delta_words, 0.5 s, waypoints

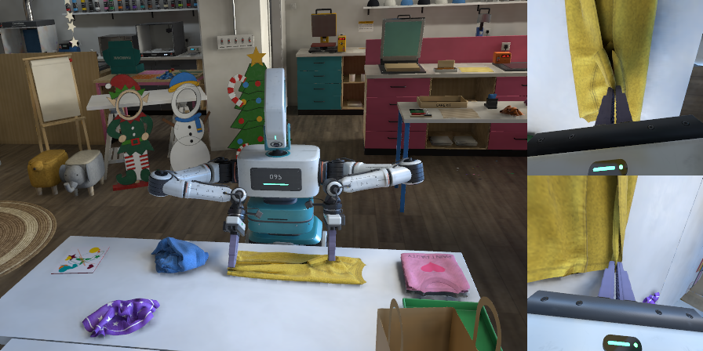R -155 932 1554, -11 78 -62, -13 -63 -76, 5. L 209 922 1565, -3 98 -20, 0 20 98, 5. Base. Camera 1725, -1 35 94, 100 4 0

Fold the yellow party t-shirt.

R down 1 tipaway 0 close 5 L down 3 ccw 1 open 1 B500500500
